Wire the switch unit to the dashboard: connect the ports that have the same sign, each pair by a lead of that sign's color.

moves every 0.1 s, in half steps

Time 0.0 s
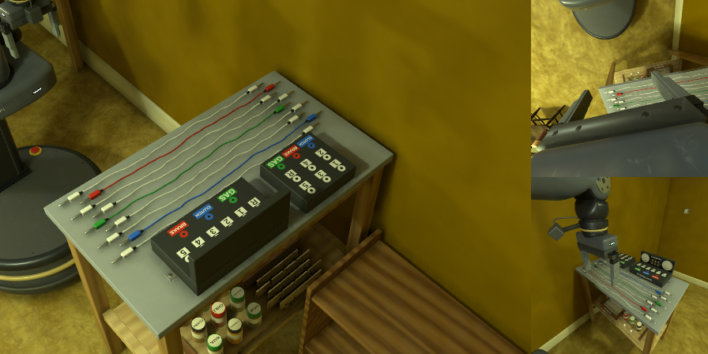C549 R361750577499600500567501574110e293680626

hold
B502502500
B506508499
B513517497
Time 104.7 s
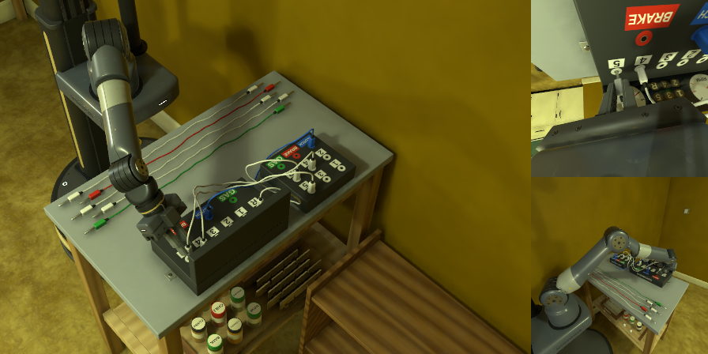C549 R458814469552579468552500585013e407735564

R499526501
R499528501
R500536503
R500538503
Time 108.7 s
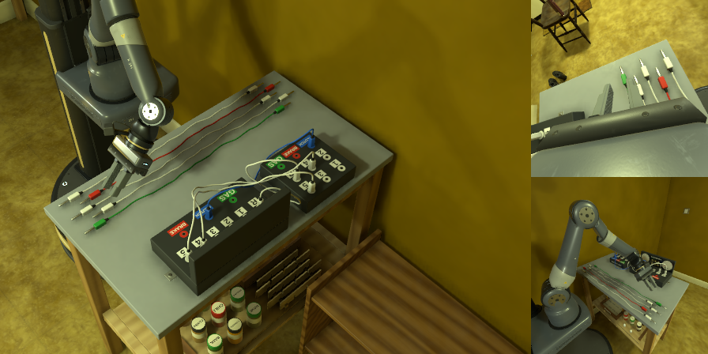C549 R406810510447567449434505575027e409710594

R480556502498484527500
R486548499498492513500
R493532498498498504500
hold
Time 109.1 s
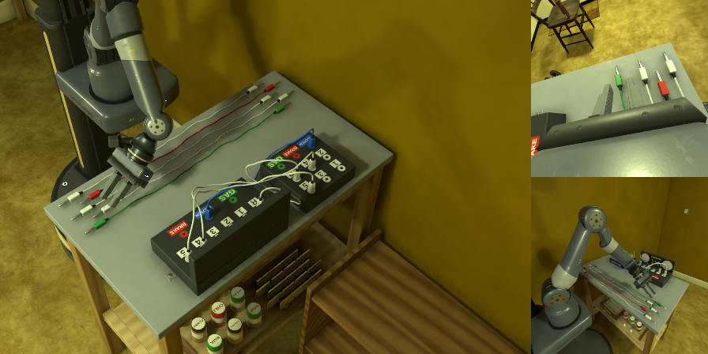C549 R403819509444561445430500571027e413715587

R499502501
hold
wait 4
R499500499
hold
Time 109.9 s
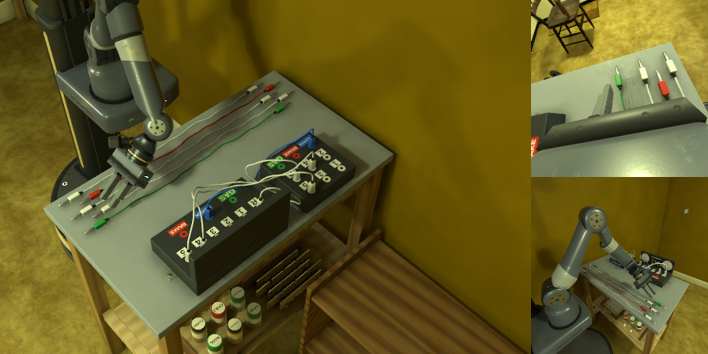C549 R403819509444561445430500571027e413715587

hold
hold
R491512487
R483526475
R481534471
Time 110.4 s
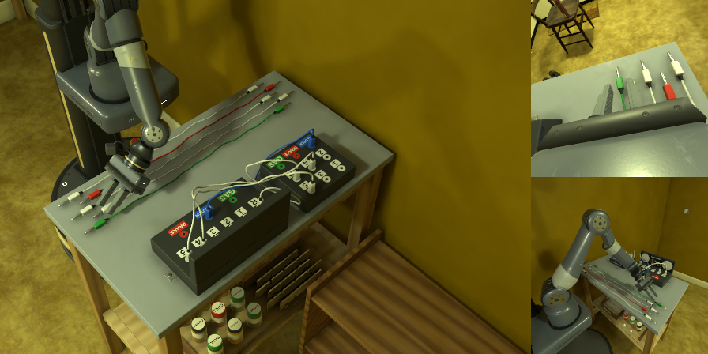C549 R401823506444562445430500571027e413717584

R483534475500502500500
R484532480
R486526485
R490520493
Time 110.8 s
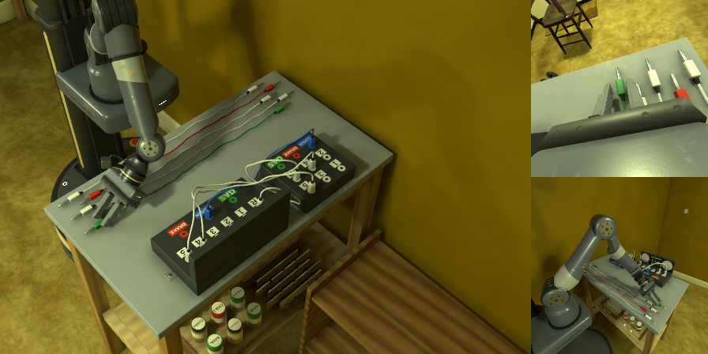C549 R398830502443562445431500572027e413723577

R493516495
hold
hold
R499500501500500500473
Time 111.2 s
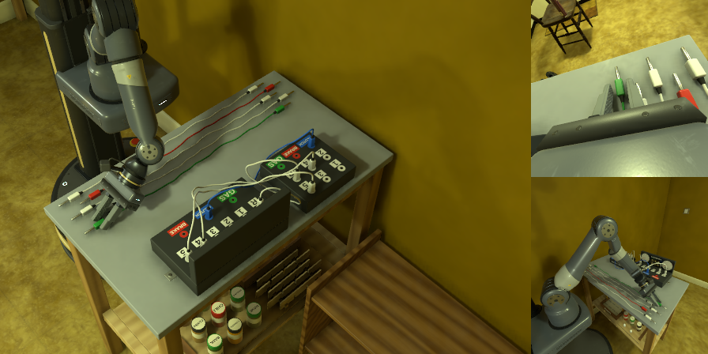C549 R397831501443562445431500572027e413724576

hold
hold
hold
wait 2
R503468503499500499500
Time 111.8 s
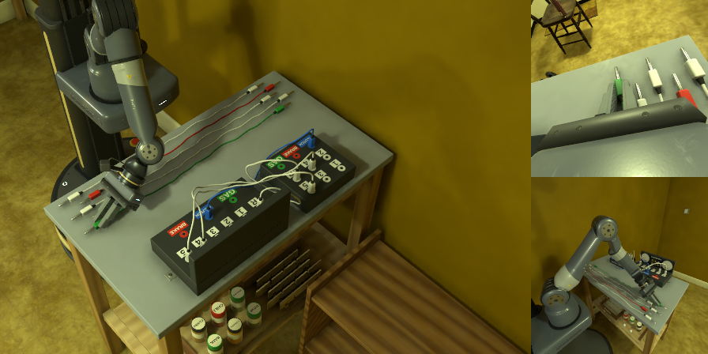C549 R397831501443561445431500572013e413724576

R507432507500502494500
R509400513502510482500
R512390513503518470500
R515392513504524463500
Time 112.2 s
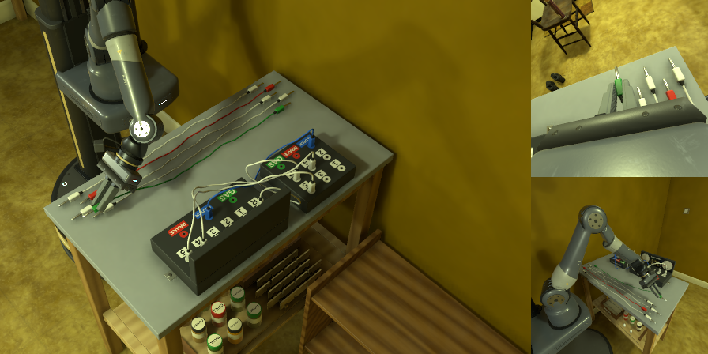C549 R399813503447569450436507577013e408713588

R518406513506526459500
R528418512504526458500
R536428513504524461500
R543438512506522462500
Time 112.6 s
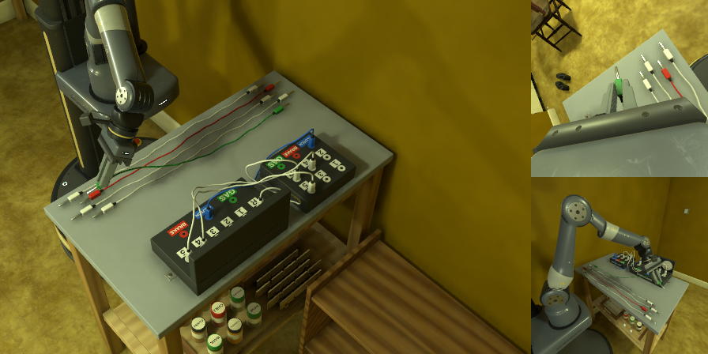C549 R405794506462584461456521588013e402706599

R550446513506522462500
R559454514504524463500
R567462514504524463500
R576470514506524459500
